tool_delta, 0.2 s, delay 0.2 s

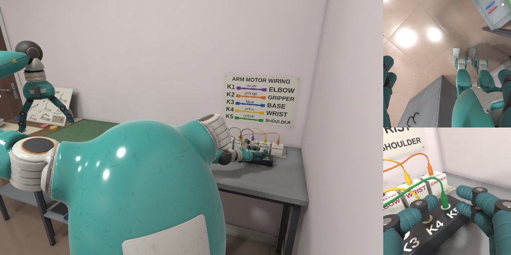R 344 541 1050, 86 13 50, 49 11 -87, 23, tips 0 -20 146, 12 20 147, -12 19 146. L -510 274 763, 0 100 0, 91 0 42, 126, tips 0 75 145, 12 -74 147, -12 -74 147. Base. Camera 1453, 0 36 93, 100 1 0

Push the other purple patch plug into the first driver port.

R514479484471494515501t500500500i500500500m500500500 L500500500 B500500500
